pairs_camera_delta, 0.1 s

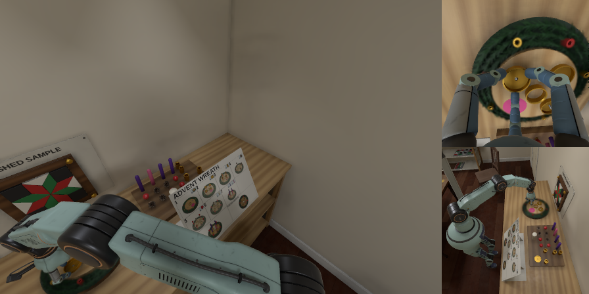R -551 434 613, -9 78 62, -30 -61 73, 44, tips 0 -26 146, 24 13 146, -31 17 146. Base. Camera 782, 0 -80 -60

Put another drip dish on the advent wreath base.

position x=+0 y=+2 z=+1 grip=-15 thumb thumb_x=-1 thumb_y=+11 thumb_z=-4 index index_x=-10 index_y=-9 index_z=-5 middle middle_x=+14 middle_y=-11 middle_z=-5 | base forward=+0 left=+0 turn_left=+0.0
